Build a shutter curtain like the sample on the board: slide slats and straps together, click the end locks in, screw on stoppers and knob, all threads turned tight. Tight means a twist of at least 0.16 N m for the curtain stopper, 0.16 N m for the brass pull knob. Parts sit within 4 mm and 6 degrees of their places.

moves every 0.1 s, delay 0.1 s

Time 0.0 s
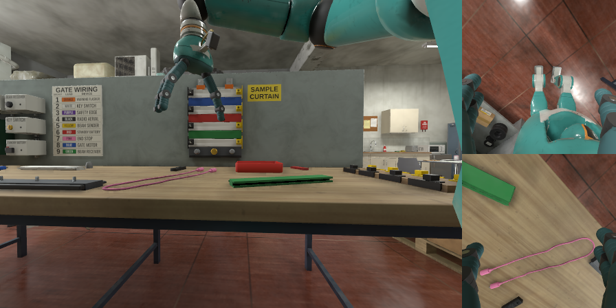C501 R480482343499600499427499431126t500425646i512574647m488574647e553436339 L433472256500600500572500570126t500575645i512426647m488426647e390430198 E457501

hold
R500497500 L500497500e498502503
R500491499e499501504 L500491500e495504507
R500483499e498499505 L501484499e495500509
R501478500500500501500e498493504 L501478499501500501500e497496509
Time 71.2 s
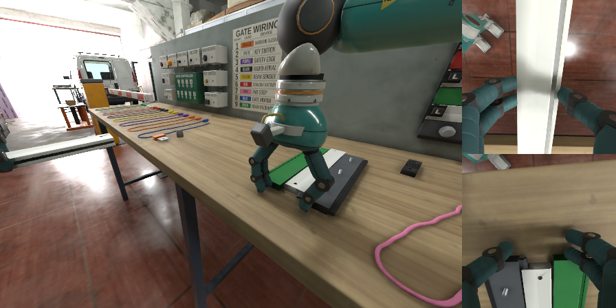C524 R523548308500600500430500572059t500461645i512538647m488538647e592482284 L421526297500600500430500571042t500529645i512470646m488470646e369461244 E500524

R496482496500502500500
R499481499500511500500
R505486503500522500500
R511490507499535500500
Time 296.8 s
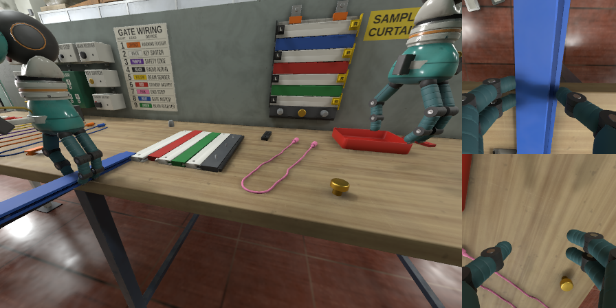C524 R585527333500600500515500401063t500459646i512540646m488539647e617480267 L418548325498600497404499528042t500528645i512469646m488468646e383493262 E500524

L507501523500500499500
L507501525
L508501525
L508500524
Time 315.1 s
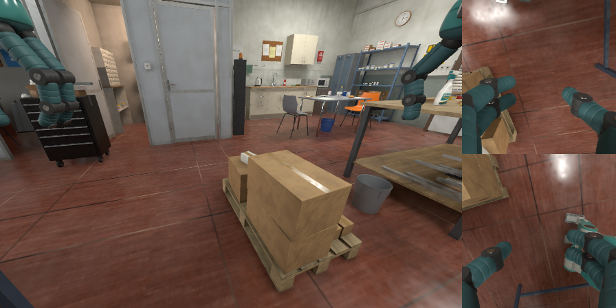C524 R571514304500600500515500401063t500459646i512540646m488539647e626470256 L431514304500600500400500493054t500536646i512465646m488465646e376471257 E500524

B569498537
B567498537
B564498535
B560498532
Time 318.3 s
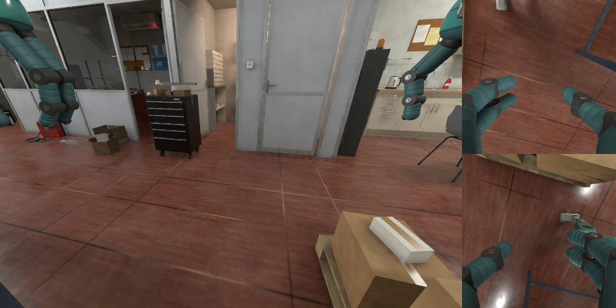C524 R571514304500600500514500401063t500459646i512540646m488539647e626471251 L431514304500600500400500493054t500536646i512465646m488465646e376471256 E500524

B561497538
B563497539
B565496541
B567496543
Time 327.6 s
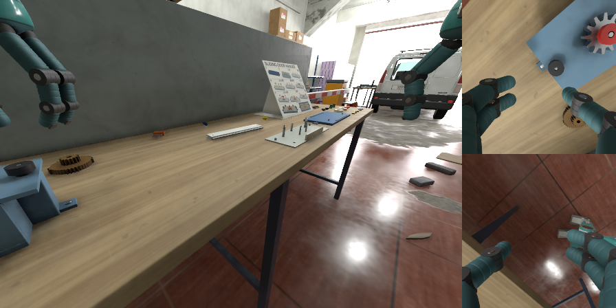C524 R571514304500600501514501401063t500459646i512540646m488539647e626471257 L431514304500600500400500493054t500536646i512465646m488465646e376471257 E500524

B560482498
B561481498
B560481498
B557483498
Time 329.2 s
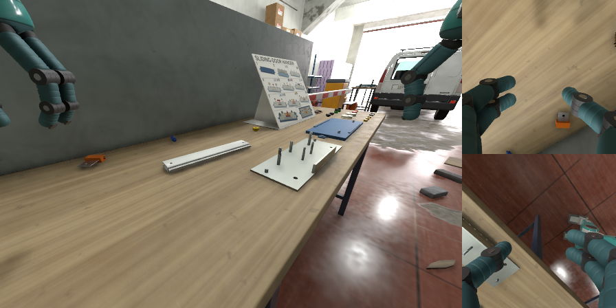C524 R571515304500600500515500401063t500459646i512540646m488539647e626470256 L431514304500600500400500493054t500536646i512465646m488465646e376471257 E500524

L497503508
L493508518
L490513528
L487516535
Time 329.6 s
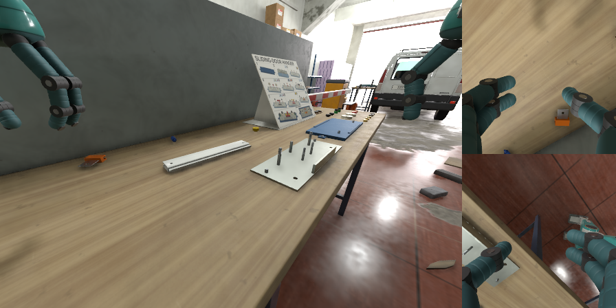C524 R571514304500600500514500401063t500459646i512540646m488539647e626470256 L429518311500600500400500493054t500536646i512465646m488465646e377473259 E500524

L485518540
L484518541501499500500
L484519542
L485519542
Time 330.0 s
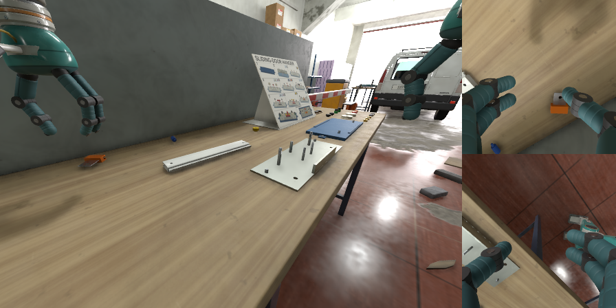C524 R571514304500600500514500401063t500459646i512540646m488539647e626470256 L420527331500600499400500492054t500536646i512465646m488465646e384478266 E500524

L486517539
L487515535501500500500
L490511527
L494508517
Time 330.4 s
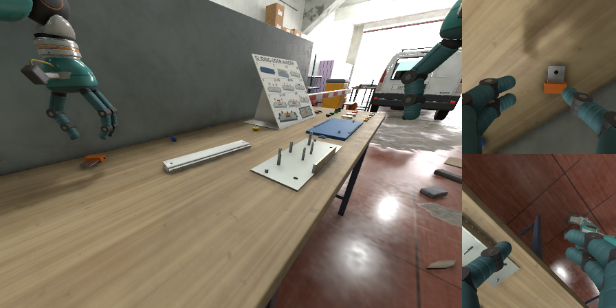C524 R571514304500600500514500401063t500459646i512540646m488539647e626470256 L415533344500600499400500492054t500536646i512465646m488465646e392480273 E500524

L497503508
L499501502
hold
hold
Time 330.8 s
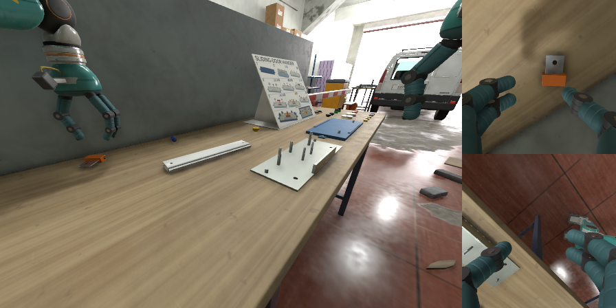C524 R571514304500600500514500401063t500459646i512540646m488539647e626470256 L415533345500600500400500492054t500536646i512465646m488465646e394480274 E500524

L495508502500499500500
L489517503
L486523504500498500500
L486523504
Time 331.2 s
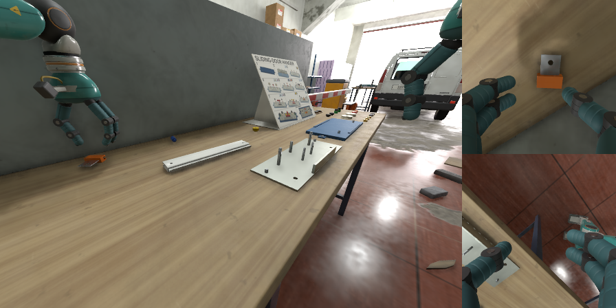C524 R571514304500600500514500401063t500459646i512540646m488539647e626470256 L410541347500600500401500490054t500536646i512465646m488465646e394483274 E500524

R500500500 L490520503
L495516501
L498514501
L499513500
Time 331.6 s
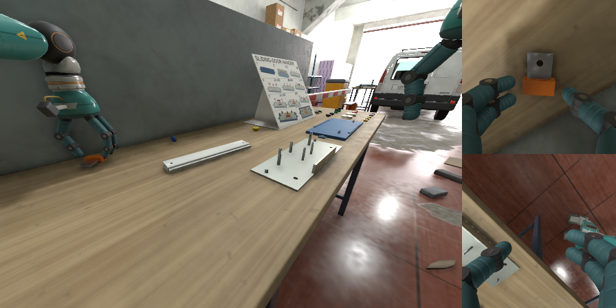C524 R571514304500600500514500401063t500459646i512540646m488539647e626470256 L408547347500600500401500490054t500536646i512465646m488465646e395486274 E500524

L500508500
hold
hold
hold
L501501500t500501500
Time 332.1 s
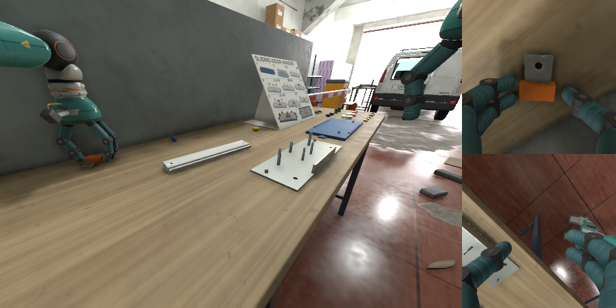C524 R571515304500600500514500401063t500459646i512540646m488539647e626471256 L408549347499600500401499490054t500536646i512465646m488465646e395487274 E500524

L501500500t500496500i500504500m500504500
Lt500495500i500505500m500505500
Lm500505500
Lt500495500i500505500m500505500
Lt500495500i500505500m500505500
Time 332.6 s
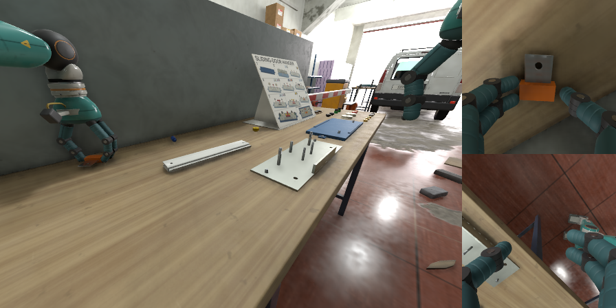C524 R571515304500600500514500401063t500459646i512540646m488539647e626471256 L408549347499600500401499490045t500532646i512470646m488470647e395487274 E500524

L500500500t500495500i500505500m500505500
Lt500495500i500505500m500505500
Lt500495500i500505500m500505500
Lt500499500i500501500m500501500
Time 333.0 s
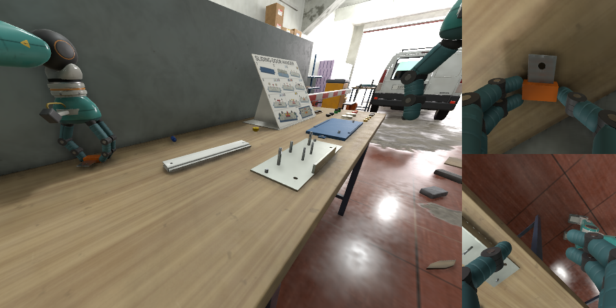C524 R571514304500600500515500401063t500459646i512540646m488539647e626470256 L408549347500600500401500490037t500529646i512475647m488475647e395487274 E500524

Lt500496498i500502499m500502499
Lt500492498i500504499m500504499
Lt500490497i500506498m500506498
hold
Li500507498m500507498
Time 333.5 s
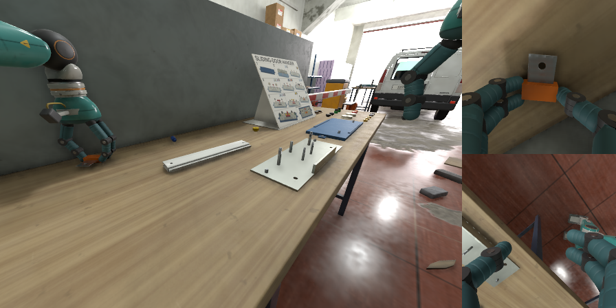C524 R571514304500600500514500401063t500459646i512540646m488539647e626470256 L408549347500600500401500490035t500527645i512475646m488475646e395487274 E500524

hold
Lt500494499i500505499m500505499
hold
R501501501 L500498500
R503505507 L500490500m500504499
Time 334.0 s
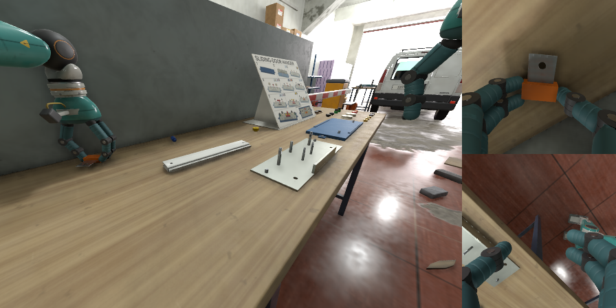C524 R572515305500600500514500401063t500459646i512540646m488539647e626470256 L408548347500600500401500490035t500527645i512475646m488476646e395487274 E500524

R507510515 L500481500
R511516524 L501475499
R514521532 L504474496500502500500
R516524536 L514478488500512500500
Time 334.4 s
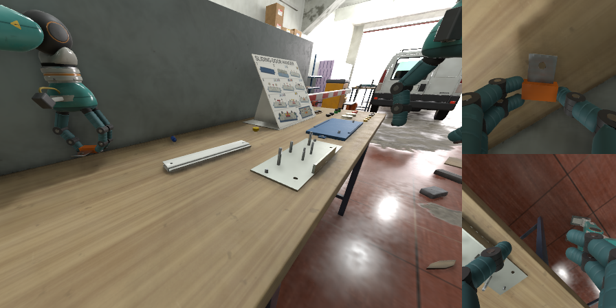C524 R577522316500600500515500401063t500459646i512540646m488539647e624474259 L409537346500600500400500493035t500527645i512475646m488476646e393482273 E500524

R517524536500500500500 L525484479500523500500
R516523534 L533486472500531500500
R514520531 L538485468499535500500t500493498i500506499m500505499
R511515523 L540485466499536500500t500492498m500506499
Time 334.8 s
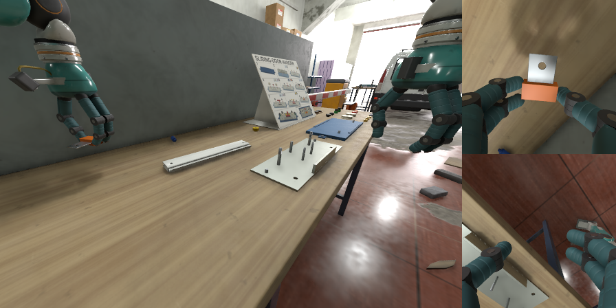C524 R583531329500600499515499401063t500459646i512540646m488539647e619479265 L422532335500600500406500534035t500527645i512475646m488476646e388480270 E500524

R507510515 L540485466500536500500t500491498i500507499
R503504508 L540486466500537500500
L540486466499537500500i500507498
R500500500 L540485466499536500500m500507498
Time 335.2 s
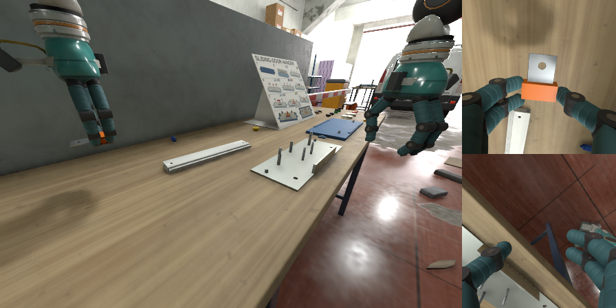C524 R585533333500600500515500401063t500459646i512540646m488539647e617481267 L443525319499600500444499583035t500527645i512475647m488476647e388478270 E500524

L540486467500535500500
L541486467500536500500e512489510
L539486467499536500500t500494499i500505499m500504499e515484512
L538486468499534500500t500493498i500506499m500505499e518488513
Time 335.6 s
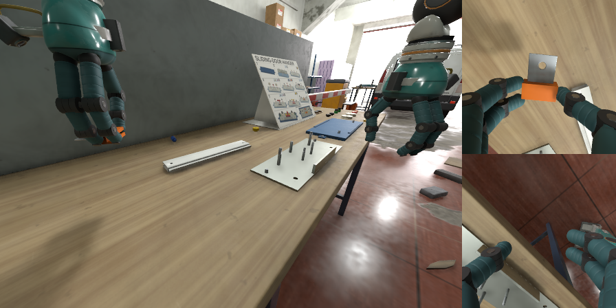C524 R585534333500600500515500401063t500459646i512540646m488539647e617481267 L460518304499600501495499600035t500527646i512475646m488476646e393473274 E500524

L535488470499531500500t500494498i500505499m500504499e519488513
L526490478500524500500e515484509
L517494486500516500500e510489506
L508497493
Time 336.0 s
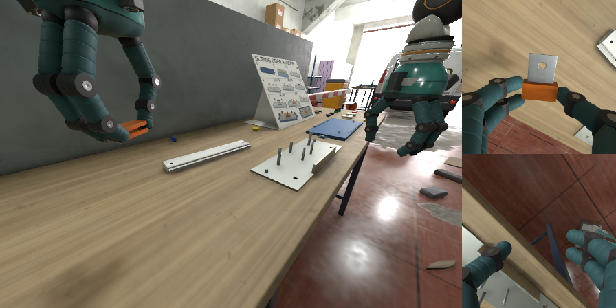C524 R585534333500600500515500401063t500459646i512540646m488539647e617481267 L471515296499600501527500596035t500527645i512475647m488476646e400468278 E500524

L502500498499502499500
hold
hold
B500500501
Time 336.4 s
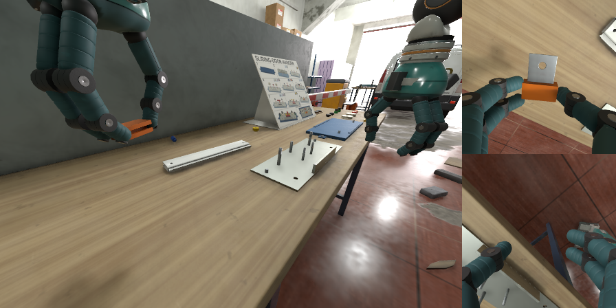C524 R585533333500600500515500401063t500459646i512540646m488539647e617481267 L471515296499600500528500596035t500527645i512475647m488476646e400468279 E500524

B500502508
B501505520
B501508535
B502512548
